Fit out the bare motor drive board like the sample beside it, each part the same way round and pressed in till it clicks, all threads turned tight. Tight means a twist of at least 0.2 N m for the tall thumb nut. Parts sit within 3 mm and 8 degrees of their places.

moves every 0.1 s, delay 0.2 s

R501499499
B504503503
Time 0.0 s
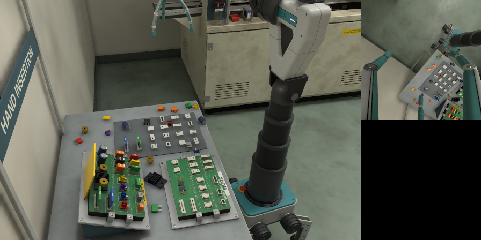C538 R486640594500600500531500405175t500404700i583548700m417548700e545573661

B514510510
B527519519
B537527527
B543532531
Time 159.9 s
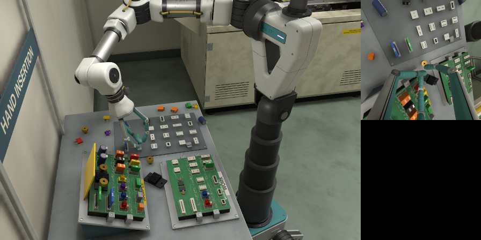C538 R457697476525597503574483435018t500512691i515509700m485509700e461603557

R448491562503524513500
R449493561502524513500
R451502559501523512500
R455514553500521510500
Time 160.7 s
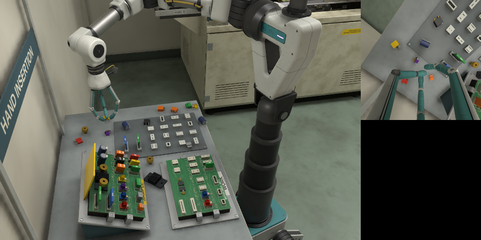C538 R423698513502600500535499406018t500512691i515509700m485508700e469600585

R501526499
R502513500
R502504499500500501500
hold
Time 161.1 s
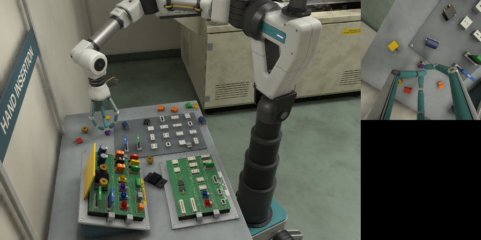C538 R421712515501600500532500405018t500512691i515509700m485508700e468605583

hold
hold
hold
Rt500503498
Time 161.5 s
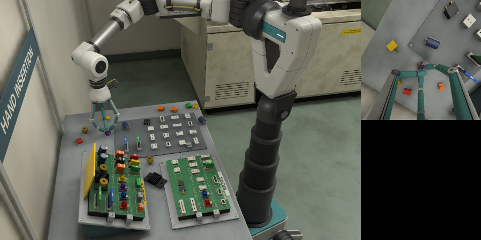C538 R421714515500600500532500405018t500512691i515509700m485508700e468605582

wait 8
R502504500
R502509500
R502514500500499500500
R501514499
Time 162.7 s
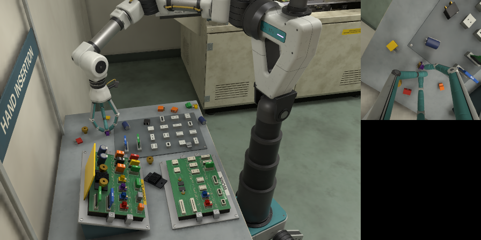C538 R421714515500600500532500405020t500515689i515509700m485509700e468605583

R501512499
R501509499
R502505500
R502502500
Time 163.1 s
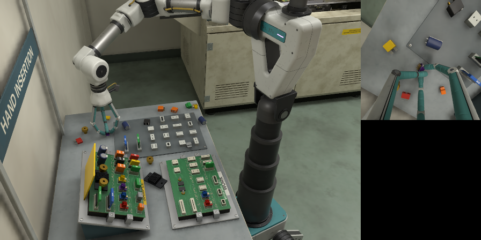C538 R421718515500600500533500406020t500515689i515509700m485509700e468608581

hold
hold
hold
Ri497498501m504498500
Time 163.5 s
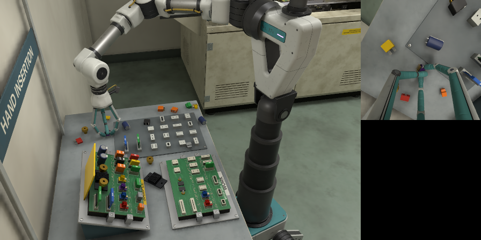C538 R421720515500600500533500406020t500515689i515509700m485509700e468608581

hold
Ri496498500m504498500
Ri495497499m504497500
Ri494497498
Ri493497498m505497499
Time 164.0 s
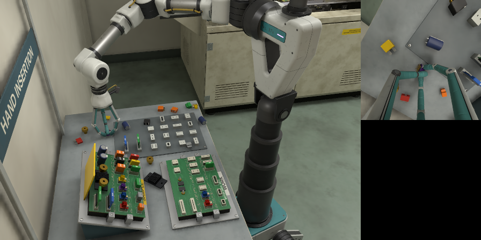C538 R421720515500600500533500406016t500515689i513507701m488507700e468608581

Ri492498498m507498498
Rm508499498
Ri492499498m509500498
Ri491500497m510501497
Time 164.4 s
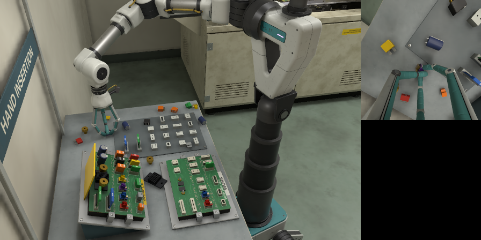C538 R421720515500600500533500406014t500515689i511505700m488505701e468608581

hold
hold
R501495499
R501491499
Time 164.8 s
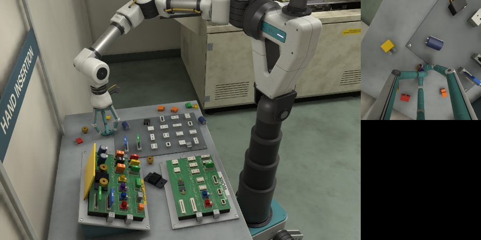C538 R421720515500600500533500406014t500515689i511506700m489506701e468608581

R501487499
R502486500
hold
hold
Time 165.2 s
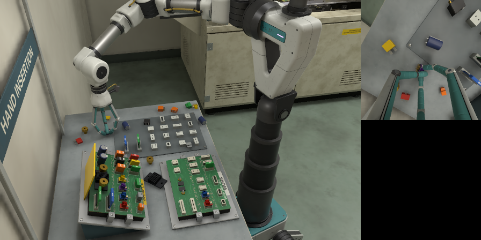C538 R421718515500600500533500406014t500515689i511506700m489506700e468608582

R501497499
hold
hold
hold
hold
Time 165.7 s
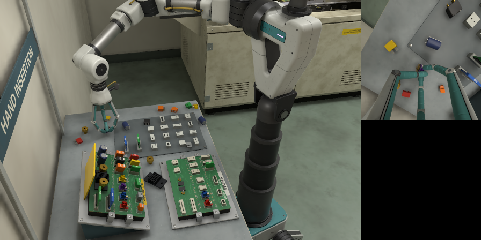C538 R421716515500600500533500406014t500515689i511506700m489506700e468607582

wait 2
R498493502500496500500
R494489504500491500500
R488489507500484500500
R483493510500477500500
R480497511500474501500
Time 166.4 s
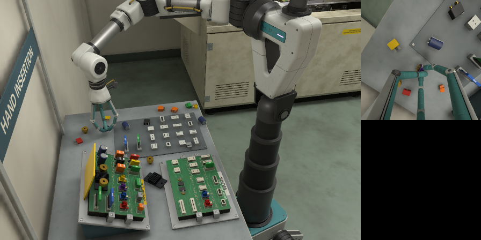C538 R420714516500600500538500408014t500515689i511506700m489506700e468606582

R479500512500473501500
R481503511500475501500
R483505509501478500500
R489512506501484501500
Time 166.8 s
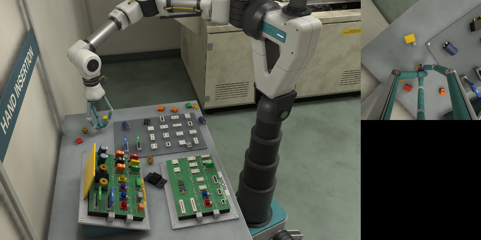C538 R413714519500600500562500422014t500515689i511506700m489506700e468607582

R494517503
R499516502500496501500
R500510500
R501504500
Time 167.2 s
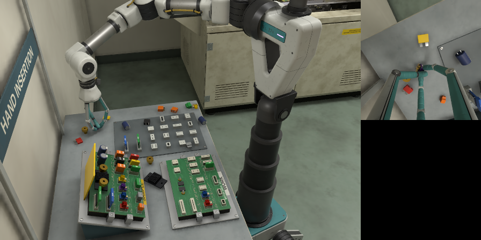C538 R409718521500600501574501433014t500515689i511506700m489506700e467610580

hold
hold
R502499500500500500500
hold
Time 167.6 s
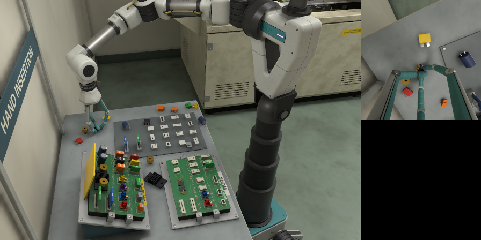C538 R409720522499600500575501434014t500515689i511506700m490506700e467611580

hold
Ri503502499m497502499
hold
hold
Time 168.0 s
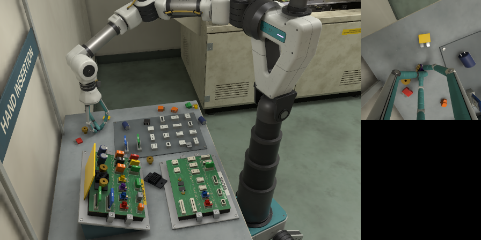C538 R409720522500600500575500434014t500515689i511506700m489506700e467611580

R501498499i505503500m495503501
hold
Ri503502500m497502500
hold
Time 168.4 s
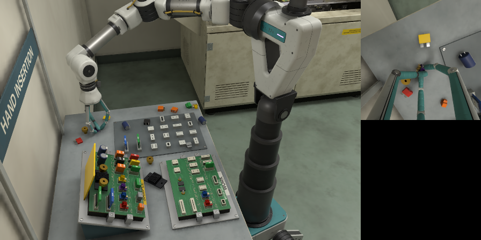C538 R409720522500600500575500434020t500515689i515508699m486508700e467611580

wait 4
R502498499
hold
hold
R504497498504500504500
R506495497508500509500e497488495
R508494494513499514500
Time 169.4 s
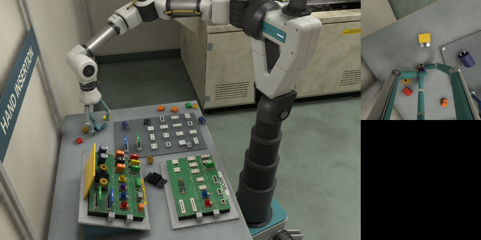C538 R409720522499600500575501434024t500515689i518510699m483510700e467611580

R509492493516499518500
R510492492518499521500
R509492493520499522500
R509493492520499523500
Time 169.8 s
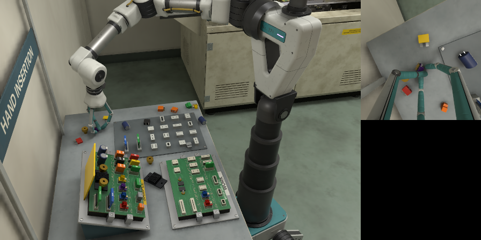C538 R410719521487599511574517435024t500515689i518510699m483510700e466606577

R508493493519499522500
R507494493517500520500
R507494494516500518500e493509467
R506495495515500516500
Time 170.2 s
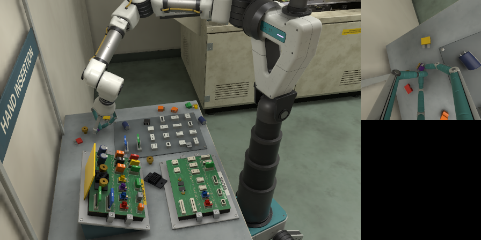C538 R411716520461586533566551444024t500515689i518510699m483510700e463602567

R506496495513500515500
R505496496511500513500
R505497496509500511500
R504497498506500507500
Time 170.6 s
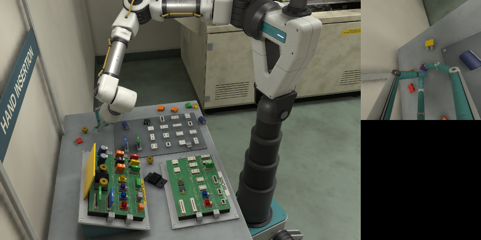C538 R412714520448574544556568453024t500515689i518510699m483510700e461604556

hold
hold
R501499500
hold
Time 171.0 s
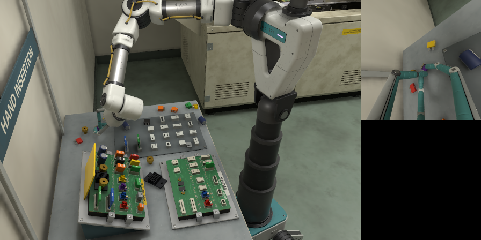C538 R412713519442565549549576458024t500515689i518510699m483510700e460606549

hold
Ri498499500m502499500
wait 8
R500503501
R499508502
R498512503
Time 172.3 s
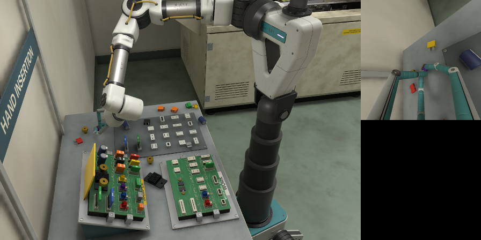C538 R412713519442564549549576458021t500515689i516509699m485509700e460606549

R497512503500501500500
R498510502
R499508502
hold
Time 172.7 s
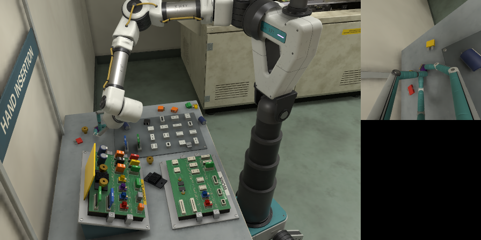C538 R411716520442564550549577458021t500515689i516509699m485509700e460608549

R500502501
hold
hold
hold
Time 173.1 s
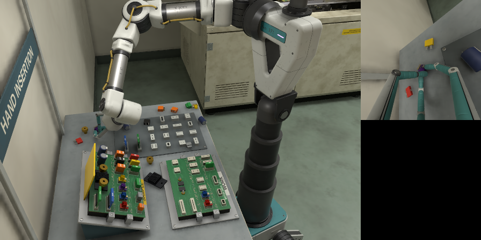C538 R410719521442565550549576458021t500515689i516509699m485509700e460610549

Ri497498501m503498501
hold
Rm503498500
Ri496498500m505497499
Ri495497499m505497499
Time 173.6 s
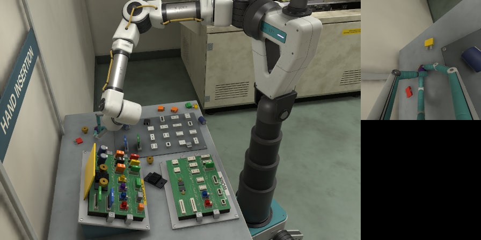C538 R410719521442565550549576458018t500515689i514508700m487508700e460610549

hold
Ri494498499m505498499
Ri493499498m506498499
Ri492499498m507499498
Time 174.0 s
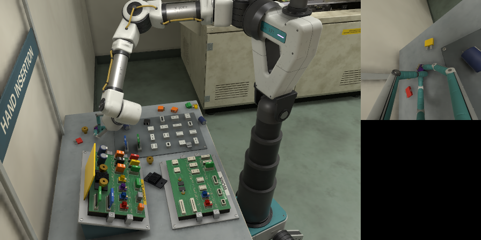C538 R410719521442565550549576458015t500515689i512506700m489505700e460610549

Ri491500498m508499498
Rm509500497
hold
hold
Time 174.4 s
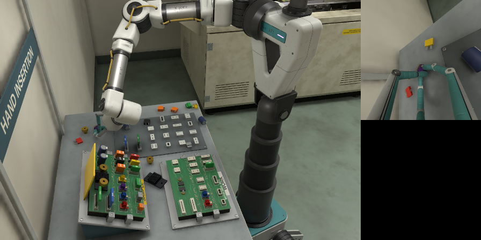C538 R410719521442565550549576458014t500515689i511506700m489505701e460610549

R502494499
R502490499
R501487499
R501487500
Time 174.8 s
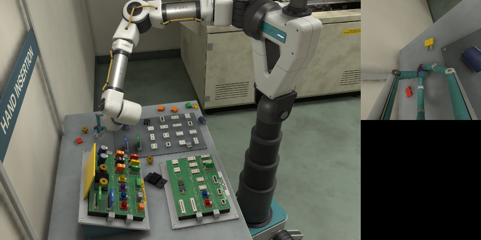C538 R410719521442565550549576458014t500515689i511506701m490506700e460610549

R501490500
hold
hold
hold
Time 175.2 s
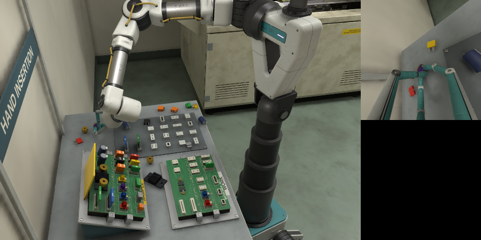C538 R410716521442565550549576458014t500515689i511506701m490506700e460608550

hold
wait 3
R502482499
R503467500498500500500
R510462500490501496500e504472534
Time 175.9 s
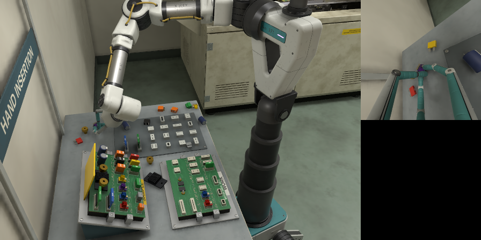C538 R410715521442565550549576458014t500515689i511506701m490506700e460607550

R518469502481503492500
R524480503473504488500
R526488503470505486500
R526492503468505485500
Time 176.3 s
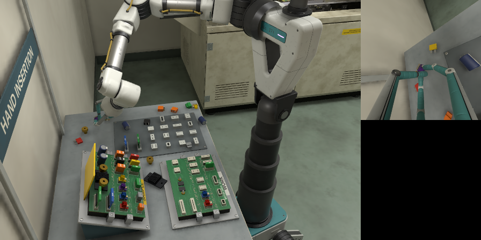C538 R414706520446573543552568448014t500515689i511506701m490506700e461600559

R527494502468505484500
R527494502469505484500
R527495502469506483500
R526496502470506482500e537511559
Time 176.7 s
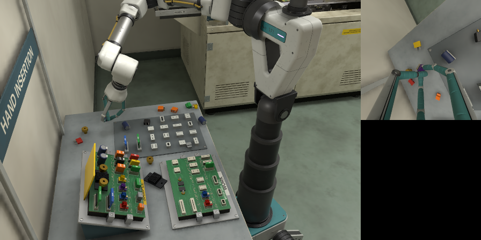C538 R423705520463591517558537427014t500515689i511506701m490506700e468599583

R526497502470506482500e538512553
R525497503470506481500
R526498503470507481500
R525498503471507480500
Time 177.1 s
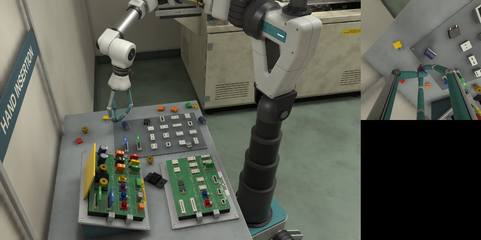C538 R433705519482598487556500417014t500515689i511506701m490506700e479602602

R525499503472506479500
R525500502472506478500
R525501502472505478500
R525502502473505478500
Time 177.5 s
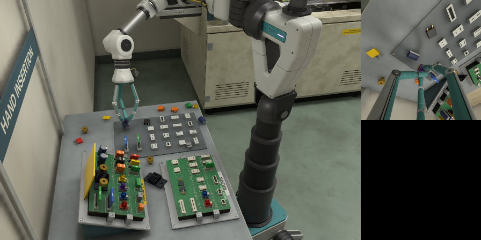C538 R442704518502591458546462420014t500515689i511506701m490506700e490607614

R523505502474505479500
R519516501479504482500
R515528500484503487500
R509534499490502492500
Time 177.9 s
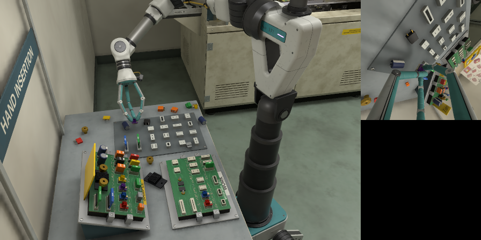C538 R451705517520573434528431433014t500515689i511506701m490506700e496611619

R505533499
R503524499
R502514499
hold
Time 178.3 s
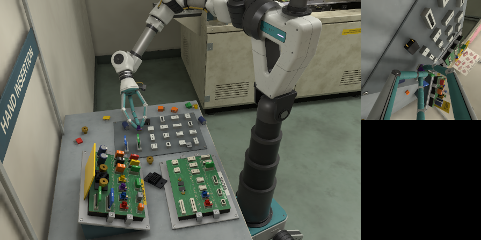C538 R454714517525562426520422441014t500515689i511506701m490506700e494616617

hold
hold
hold
Ri503502500m497502499
Ri503502499
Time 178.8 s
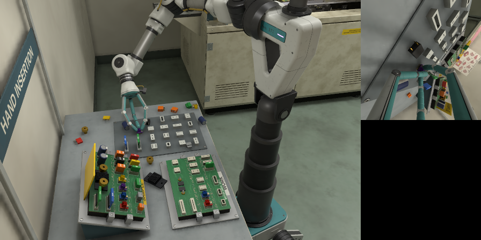C538 R454717517525562426519422441014t500515689i511506701m490506700e493618616

hold
Ri503502500m495503500
hold
Ri502501500
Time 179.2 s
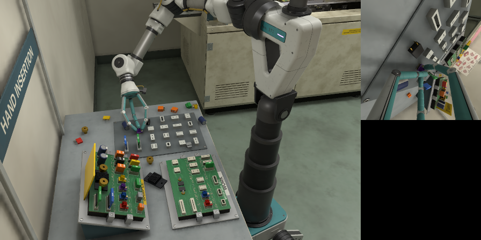C538 R454717517525562426520422441018t500515689i514508700m487507699e493618616

hold
hold
Ri501500499
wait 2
R500486505501498502500
R498475508503495503500
R496474506506488507500
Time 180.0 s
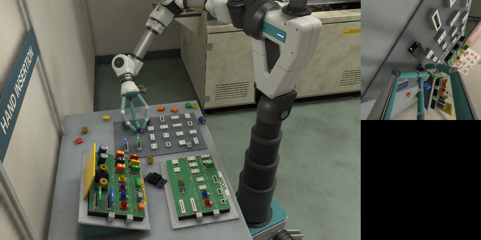C538 R454717517525562426520422441024t500515689i517509699m483510699e493618616

R496481500509481510500e487489490
R496489494510475513500
R495493491511471513500
R496494490511469512500
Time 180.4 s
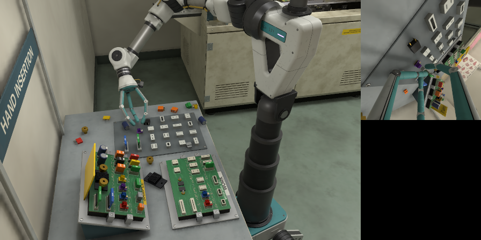C538 R453711519528567432530426440024t500515689i517509699m483510699e493615616

R495495491511468510500
R496495490509467508500
R496495490508466506500
R496495489507466504500
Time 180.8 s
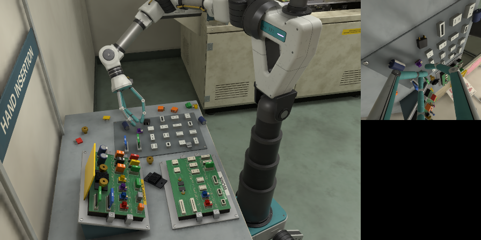C538 R452710518538579451559439447024t500515689i517509699m483510699e484613608

R496495489507466503500e467495450
R497496489506466501500
R497496490505467499500
R497497491504469497500
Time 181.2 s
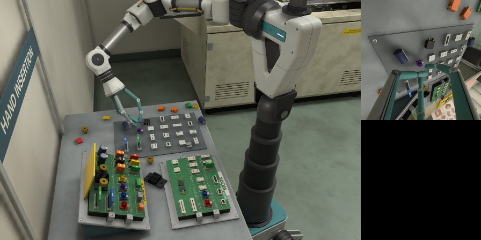C538 R451709516547584473578446468024t500515689i517509699m483510699e474612594

R497497491503471495500
R498497491503473494500
R499497492502475494500
R499498492502477493500
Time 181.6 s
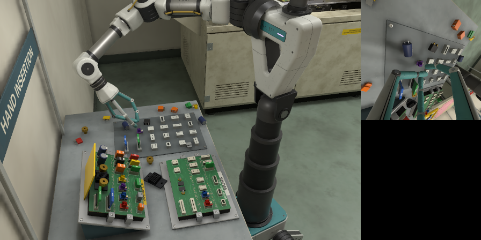C538 R450709515555583495583445495024t500515689i517509699m483510699e467611578

R499499494501480494500
R502505496501485495500
R505510498500490496500
R505510499500494498500
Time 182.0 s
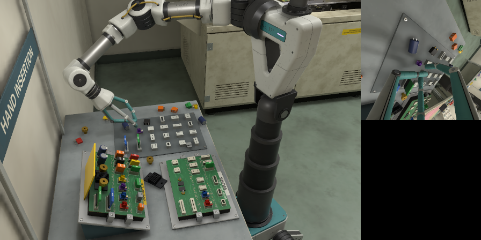C538 R449708513560579512578439515024t500515689i517509699m483510699e463614564

R504506500500497499500
hold
hold
hold
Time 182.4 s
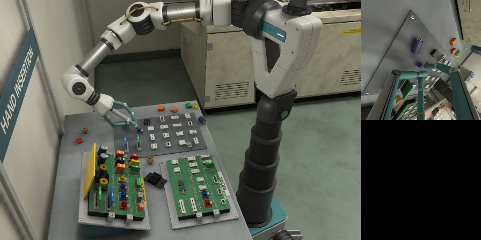C538 R450711513561577518574436522024t500515689i517509699m483510699e462616559

Rt500497501i498499500m502499500
hold
Rt500498501
hold
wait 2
